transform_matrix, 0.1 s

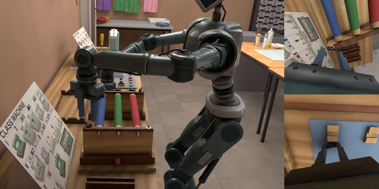R 545 -65 25, 1 1 -100, 44 -90 0, 33. L 493 489 211, 0 -2 -100, -92 40 -1, 42. Base. Camera 239 1362 651, 7 -93 -37, -99 -10 5
right matrix: 0.898 0.441 0.012 0.545 0.441 -0.898 0.005 -0.065 0.013 0.001 -1.000 0.025; gripper: 0.033
left matrix: -0.398 -0.917 0.001 0.493 -0.917 0.398 -0.016 0.489 0.014 -0.007 -1.000 0.211; gripper: 0.042
base: 0.000 0.000 0.000

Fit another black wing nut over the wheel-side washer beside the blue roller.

right matrix: 0.898 0.440 0.013 0.545 0.440 -0.898 0.006 -0.065 0.014 0.000 -1.000 0.033; gripper: 0.000
left matrix: -0.390 -0.921 0.001 0.492 -0.921 0.390 -0.016 0.481 0.014 -0.007 -1.000 0.212; gripper: 0.046
